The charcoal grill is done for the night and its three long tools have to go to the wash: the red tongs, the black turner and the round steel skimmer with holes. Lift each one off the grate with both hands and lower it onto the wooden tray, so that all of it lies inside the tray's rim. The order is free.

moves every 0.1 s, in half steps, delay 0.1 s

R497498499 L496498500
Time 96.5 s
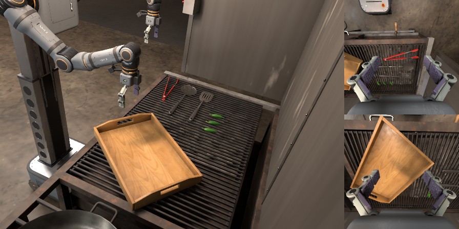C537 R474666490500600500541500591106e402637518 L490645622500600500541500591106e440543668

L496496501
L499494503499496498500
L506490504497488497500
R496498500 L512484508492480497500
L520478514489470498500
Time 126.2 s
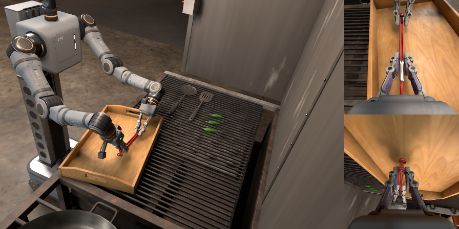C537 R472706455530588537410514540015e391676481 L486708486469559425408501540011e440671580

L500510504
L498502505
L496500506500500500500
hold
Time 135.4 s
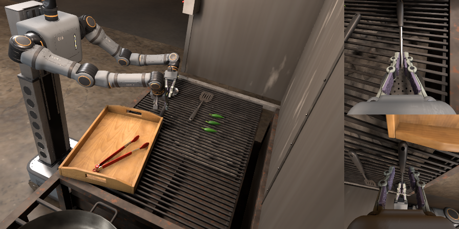C537 R513702537520590539403513520037e420657524 L522712582490568427402507520008e448685640

R495520498
R497540497499498498500
R496552495497498499500
R496546495
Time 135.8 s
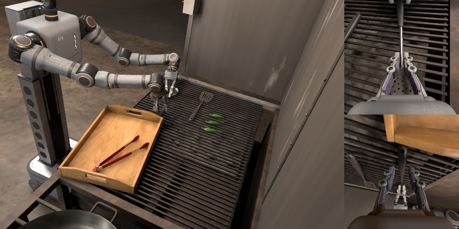C537 R513707537520590539403513519037e420658524 L522712582490568427402507520008e448685640

R495530498
R495516498499500498500
hold
R496500500499500498486
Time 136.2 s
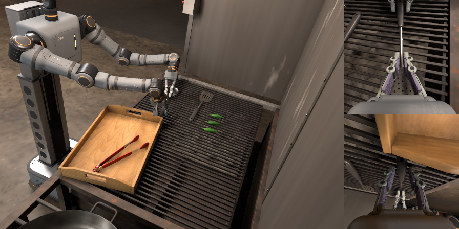C537 R513711537520590539403514519037e420658523 L522712582490568427402507520008e448685640

hold
hold
hold
hold
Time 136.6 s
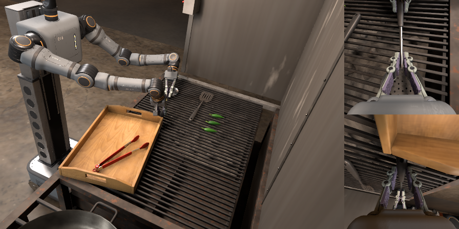C537 R513711537520590538403514519025e420658523 L522712582491568427402508520008e448685640

hold
R494498500500500500497
R494494500 L497496499
R496472500 L498474501
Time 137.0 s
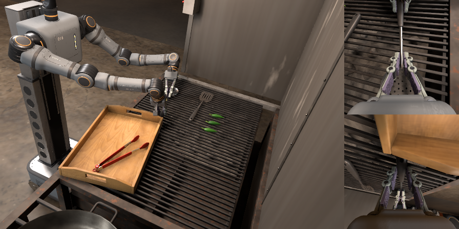C537 R513711537520590538403514519025e420658524 L522712582490568427402507520008e448685640

R496448501 L498448501
R496422500 L496420500
R487412494501502497500 L491408493
R474416476503506497500 L486412473501506497500
